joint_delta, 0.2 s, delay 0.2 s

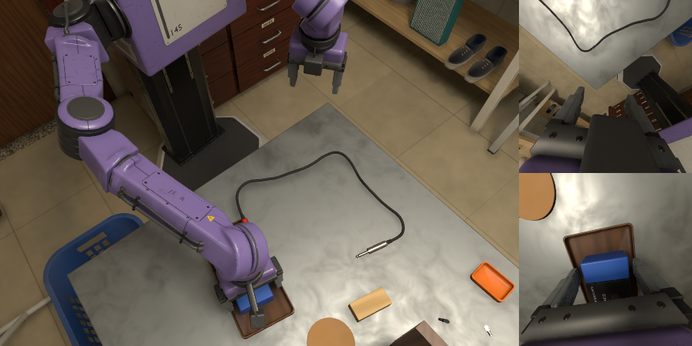R joints 97 32 65 48 81 91 4, 665 -336 833, 4 0 -100, -32 -95 -1, 94. L joints 139 0 47 74 2 -101 18, 499 16 1025, -8 9 -99, -86 -51 2, 75. Torso joints 661. Camera 859 -437 1631, -41 32 -86, 69 72 -6

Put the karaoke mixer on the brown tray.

R555516490527492548486501 L500500500501500500500500
